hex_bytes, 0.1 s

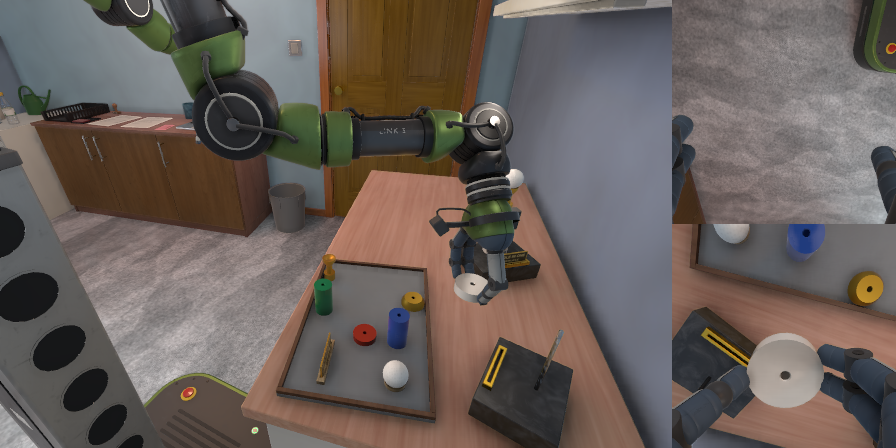R 218 370 435, 0 100 1, -15 -1 99, 48, tips 0 -33 145, 12 33 147, -12 32 147. L -427 313 1174, 0 100 0, -44 0 -90, 126, tips 0 75 145, 12 -74 147, -12 -74 147. Base. Camera 535, -1 50 86, 100 2 0

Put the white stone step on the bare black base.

78F71A7848047F47A9BCF800800800800800800800800800800800800800800800000800800800800800800800800800800800800
